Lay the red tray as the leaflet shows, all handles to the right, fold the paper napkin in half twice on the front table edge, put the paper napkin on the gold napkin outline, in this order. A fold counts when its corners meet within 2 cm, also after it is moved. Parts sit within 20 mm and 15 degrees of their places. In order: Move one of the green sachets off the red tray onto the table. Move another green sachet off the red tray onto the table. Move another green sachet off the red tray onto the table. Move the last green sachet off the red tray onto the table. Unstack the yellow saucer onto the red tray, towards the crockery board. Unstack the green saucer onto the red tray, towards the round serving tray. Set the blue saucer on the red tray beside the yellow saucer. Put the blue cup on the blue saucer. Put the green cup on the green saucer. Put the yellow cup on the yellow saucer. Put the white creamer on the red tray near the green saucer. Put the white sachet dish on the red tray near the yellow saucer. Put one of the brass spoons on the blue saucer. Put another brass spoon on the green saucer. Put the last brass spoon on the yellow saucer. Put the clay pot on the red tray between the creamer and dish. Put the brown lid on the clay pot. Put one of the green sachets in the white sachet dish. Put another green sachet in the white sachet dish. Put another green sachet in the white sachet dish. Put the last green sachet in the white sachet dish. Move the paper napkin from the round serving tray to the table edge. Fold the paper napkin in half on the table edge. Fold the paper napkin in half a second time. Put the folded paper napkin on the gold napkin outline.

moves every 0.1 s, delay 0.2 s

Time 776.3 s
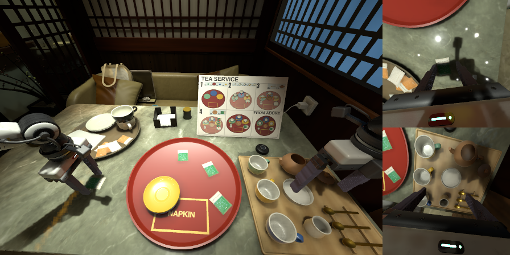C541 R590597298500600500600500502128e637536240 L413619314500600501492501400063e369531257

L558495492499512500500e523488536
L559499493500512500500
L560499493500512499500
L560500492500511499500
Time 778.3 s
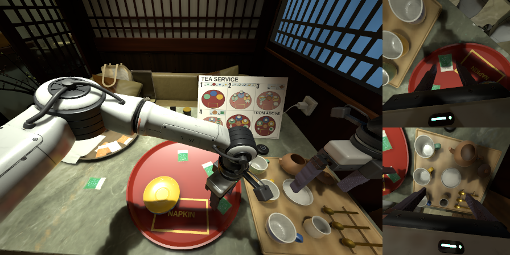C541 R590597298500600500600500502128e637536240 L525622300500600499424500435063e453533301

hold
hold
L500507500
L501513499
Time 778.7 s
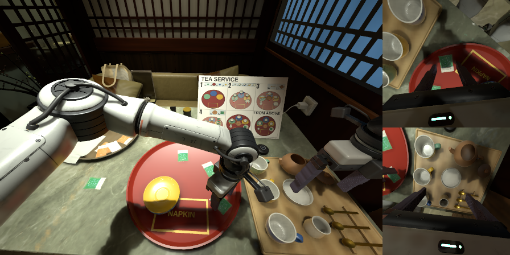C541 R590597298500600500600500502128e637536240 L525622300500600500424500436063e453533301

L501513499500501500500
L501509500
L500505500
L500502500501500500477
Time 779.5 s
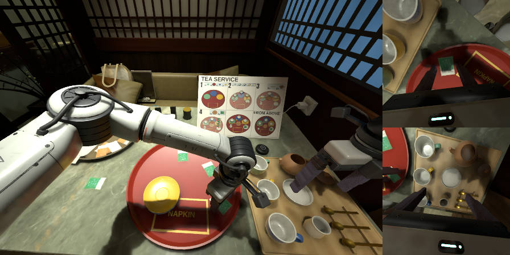C541 R590597298500600500600500502128e637536240 L525627300500600500423500436048e454536301

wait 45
L500498500
L498484500
L494470501500502500500
L481464502499513500500
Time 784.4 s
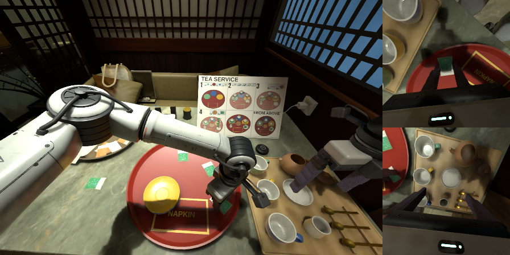C541 R590597298500600500600500502128e637536240 L525626300500600500423500436040e453534301

L468465504499525500500
L457475507500533500500
L450486507500537500500
L448494507500538501500
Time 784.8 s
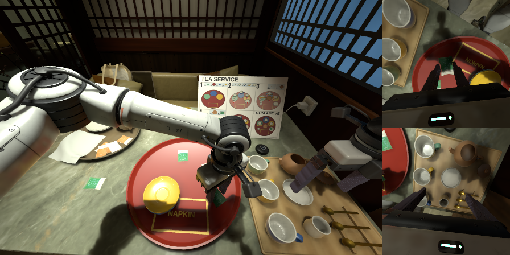C541 R590598298500600500600500502128e637536240 L515611301501600500409501458040e438526302

L448498508500538501500
L448501508499538501500
L447501507499538501500
L447500507500538501500
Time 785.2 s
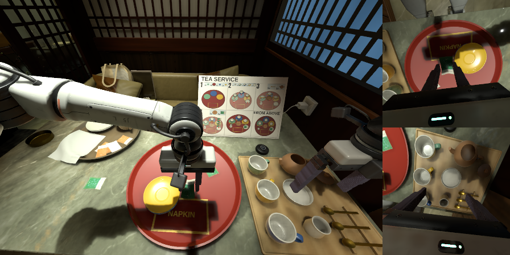C541 R590598298500600500600500502128e637536240 L492609305501600501401501515040e415526298

L448500508500538501500e455500477
L448500508500538501500e458500474
L448500508500538500500e460503471
L448501507500539500500e463505469
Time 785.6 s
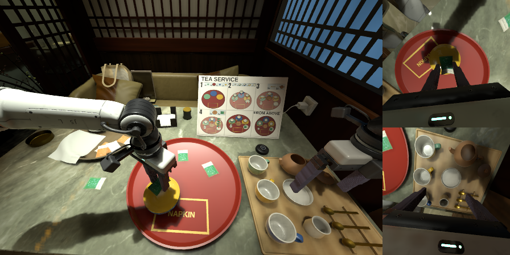C541 R590598298500600500600500502128e637536240 L469609308501600500425500567040e395527287

L448502507500539501500e466506468
L448507507500538501500e470507468
L450513508500536501500
L458523507500524501500
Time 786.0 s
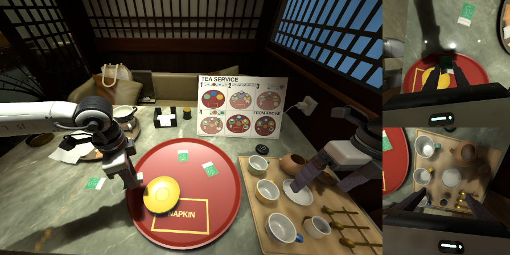C541 R590598298500600500600500502128e637536240 L445610311501600500475500597040e379530273

L468530505500511501500
L482530502500504501500
L493525501
L498514501
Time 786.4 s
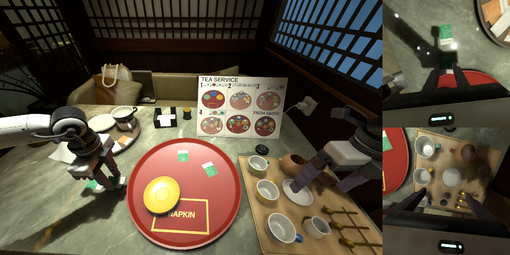C541 R590598298500600500600500502128e637536240 L429621313500600500505500600040e374535266

L500504500
hold
hold
L500506500
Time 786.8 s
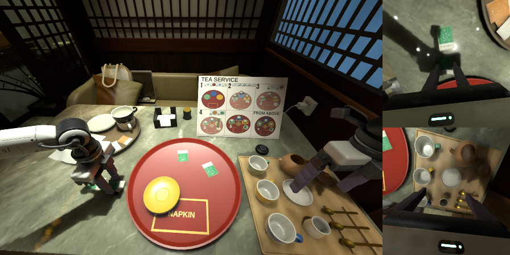C541 R590598298500600500600500502128e637536240 L428626314500600500505500600040e374537266

L500511500500500500515
L500508500
hold
hold
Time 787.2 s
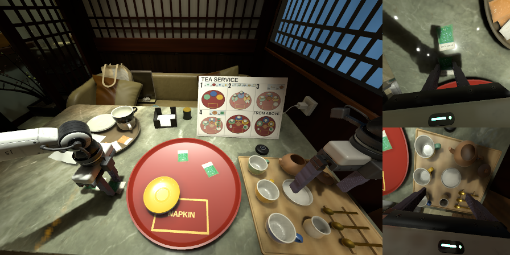C541 R590598298500600500600500502128e637536240 L428628313500600500505500600040e374538267

L501500501
L505488501500499500500
L512474503501495500508
L530472507500482500500e514486519
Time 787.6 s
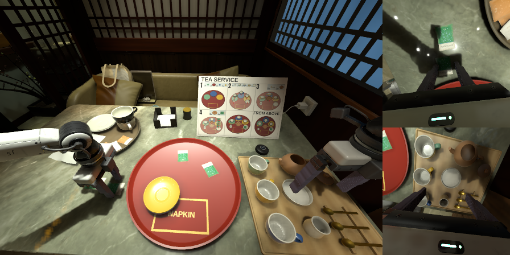C541 R590598298500600500600500502128e637536240 L428628314500600499505501600055e374537267

L547479510500470500500
L555487512500464500500
L558494512500462499500
L559499511500462499500
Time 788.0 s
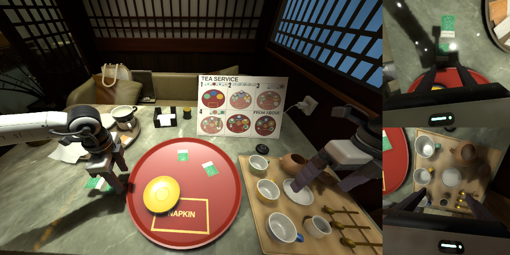C541 R590597298500600500600500502128e637536240 L443616317500600500473500596063e384532279

L559500512500463500500e548498534
L559500512500463500500e551498530
L559500513501463499500e550501524
L559500513501463499500e553504520
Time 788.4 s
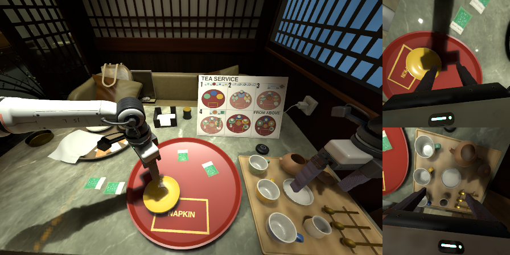C541 R590598298500600500600500502128e637536240 L469616322499600499425500566063e406532295

L558500512501462500500e556503516
L558501512501462500500e557502511
L557502512501464499500e555505506
L551505511501468499500
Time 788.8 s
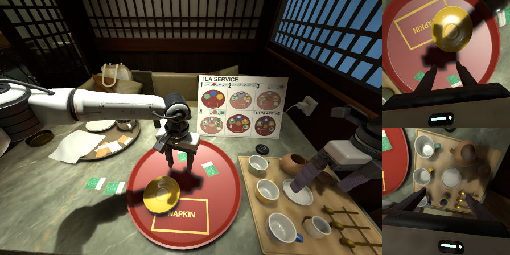C541 R590597298500600500600500502128e637536240 L496616328499600499401499514063e431533302

L542508510501472499500
L528511507501479499500
L515513504501486499500
L506509503501493499500
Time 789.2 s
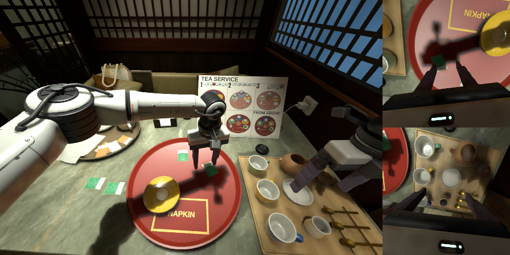C541 R590597298500600500600500502128e637536240 L516619332500600499405500468063e451537302

L502503502
L500501500500500500500
hold
hold
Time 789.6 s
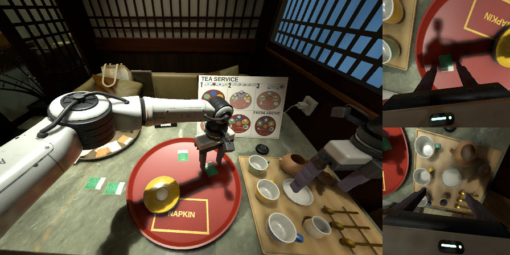C541 R590597298500600500600500502128e637536240 L519622333500600500409500459063e453539301

hold
L500506499
L501512499500499500500
L501513499
L500509500
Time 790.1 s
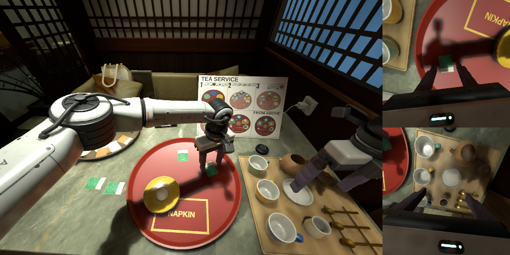C541 R590597298500600500600500502128e637536240 L519625332500600500409500459063e453540301

L500505500
L500502500500500500477
L500501500
hold
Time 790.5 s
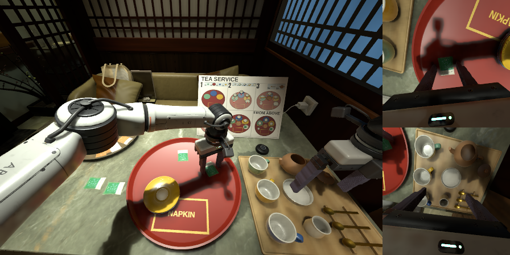C541 R590597298500600500600500502128e637536240 L519627332500600500409500459063e453542301

hold
hold
hold
hold
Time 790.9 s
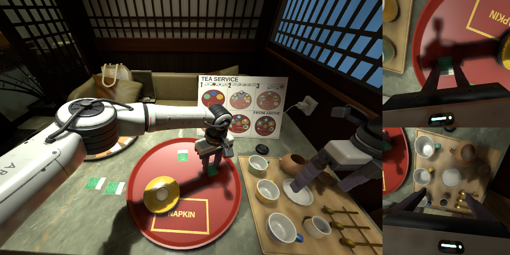C541 R590597298500600500600500502128e637536240 L519627332500600500409500459040e453542301

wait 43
L500498500
L497486499
L491474496500502500500
L475472489500515500500
L459478482500529500500
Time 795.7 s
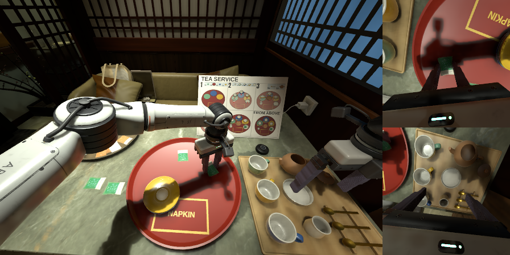C541 R590597298500600500600500502128e637536240 L518623332500600500409500459040e450538302

L450487478500535500500
L447494476500536500500
L445498476499536501500
L445500476499536501500
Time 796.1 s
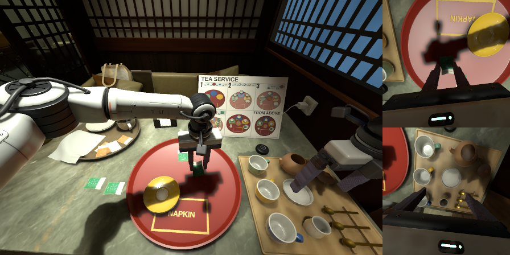C541 R590597298500600500600500502128e637536240 L500615324501600501400501500040e426532301

L446501475499536501500
L445501476499537501500
L445501476499537501500e449495471
L445502476499536501500
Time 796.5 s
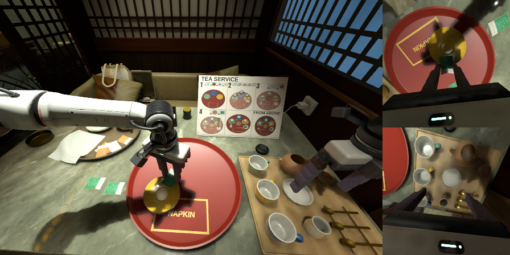C541 R590597298500600500600500502128e637536240 L477614313501600501415500552040e402531292

L446501476499536501500
L446501476499536501500
L446503476500536501500
L447506476500535501500
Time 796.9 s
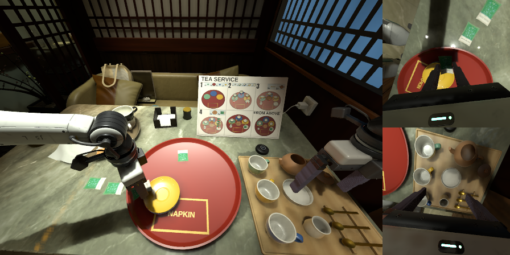C541 R590598298500600500600500502128e637536240 L452615303501600501455500590040e381531275

L454512479499527501500
L463518484499518501500
L477521490499510501500
L489520495
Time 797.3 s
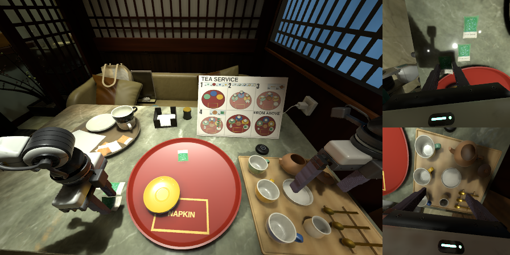C541 R590597298500600500600500502128e637536240 L431619293501600501499499600040e367536253

L497513499
hold
hold
hold
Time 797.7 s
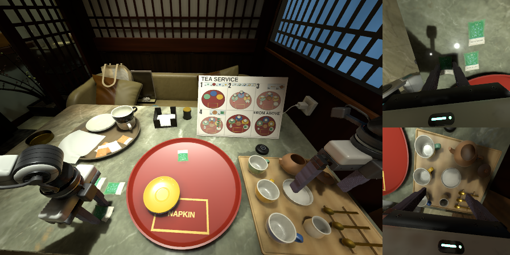C541 R590598298500600500600500502128e637536240 L427626291500600500505500600040e366537251

L500505500
L500510500500500500515e501500502
L500508500e501500503
Le500500501
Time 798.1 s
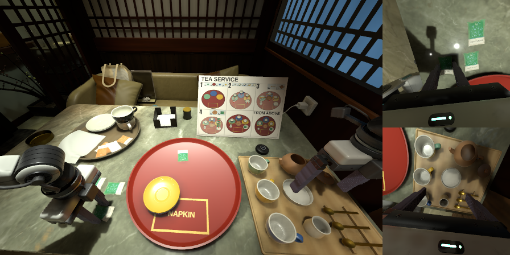C541 R590598298500600500600500502128e637536240 L427627291500600500505500600040e367538252

hold
hold
hold
L500499500
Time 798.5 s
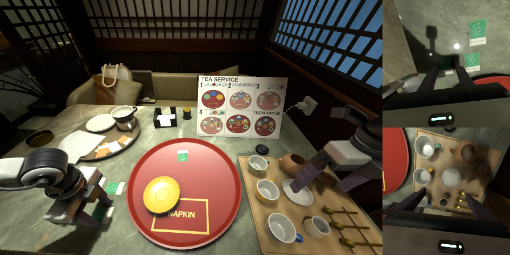C541 R590598298500600500600500502128e637536240 L427628291500600500505500600055e367538252

L503488502
L508476507500497500508
L520474518500486500500
L531478529500475500500e522486542
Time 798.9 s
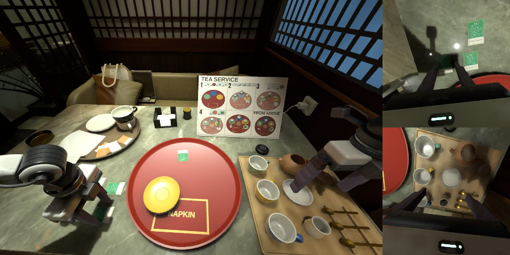C541 R590598298500600500600500502128e637536240 L428623293500600500503500600055e367536253

L538486536500469500500e530486550
L541493538500468500500
L542498538500468499500
L542500539501468499500
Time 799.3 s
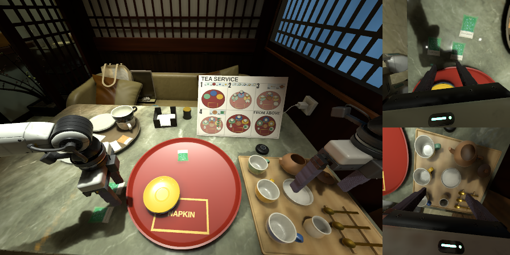C541 R590598298500600500600500502128e637536240 L444616308500600499461500592063e380531274

L542500539501468500500
L542500539501469500500
L542501539501469500500e545502528
L541501540501468500500e547501524
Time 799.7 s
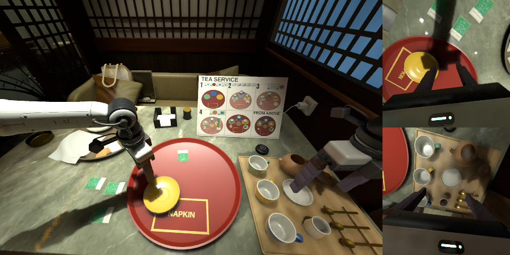C541 R590598298500600500600500502128e637536240 L463616325500600499423500563063e398532290

L541502539501468499500
L539504537501470499500
L534506533501474500500
L527509527501478500500
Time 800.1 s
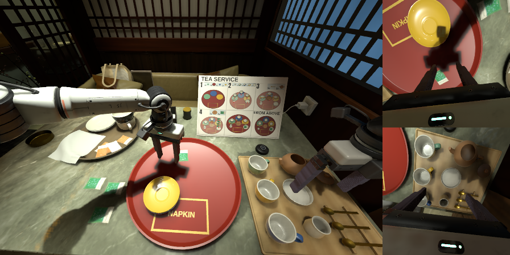C541 R590598298500600500600500502128e637536240 L481617341500600499402500520063e420534300

L517512519502483500500
L509512511502489500500
L503509506501494500500
hold
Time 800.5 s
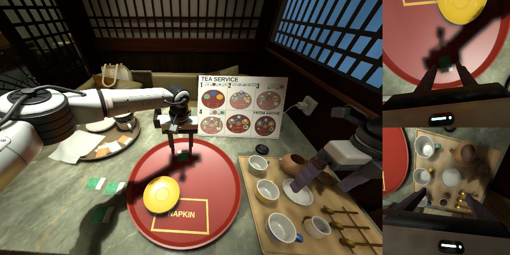C541 R590597298500600500600500502128e637536240 L490621349500600499400500494063e434538302

hold
hold
hold
L500507500
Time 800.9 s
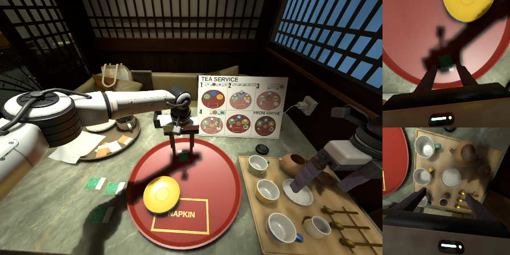C541 R590597298500600500600500502128e637536240 L490622350500600500400500492063e434538302

L500513499
L500513498
L500509500
L500505500
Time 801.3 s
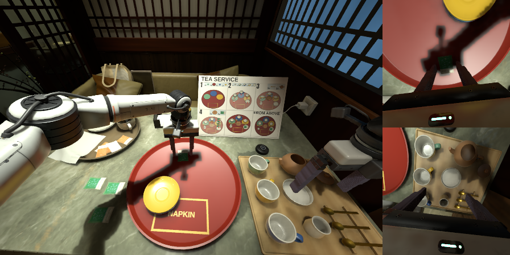C541 R590598298500600500600500502128e637536240 L490626350500600500400500492063e435541302

L500502500500500500477
L500501500
hold
hold
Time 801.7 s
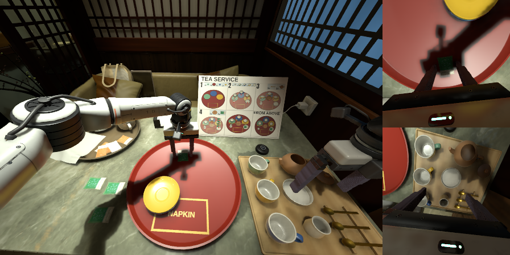C541 R590598298500600500600500502128e637536240 L490628350500600500400500492062e435541302

hold
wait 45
L499498499
L496488497500502500500
L489479493500505500500
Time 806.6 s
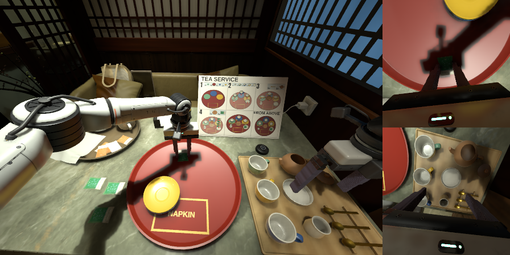C541 R590598298500600500600500502128e637536240 L490627350500600500400500492040e435541302

L475480483500514500500
L461487474500523500500
L453494469500527500500
L452498467499528500500
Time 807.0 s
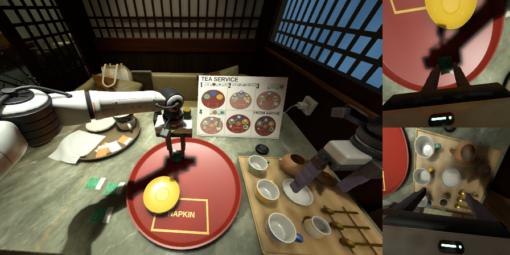C541 R590598298500600500600500502128e637536240 L479620343500600501401500513040e420535300

L453499467499529500500
L452500468499529500500e453495473
L451501468499529501500e455496469
L452501467499528501500e457498465
